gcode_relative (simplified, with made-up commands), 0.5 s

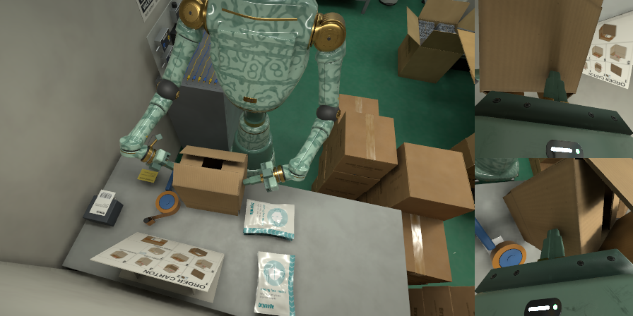R 482 -228 232, -6 72 -69, -4 69 72, 0. L 469 66 240, 37 -89 -29, 92 38 0, 0. Base. Camera 853 148 1148, -46 -14 -87, -26 97 -2

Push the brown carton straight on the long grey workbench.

T1 G91 G1 X1.0 Y-13.2 Z-0.1 A0.0 B0.0 C0.0 S5.0
T2 G91 G1 X-0.9 Y10.6 Z4.9
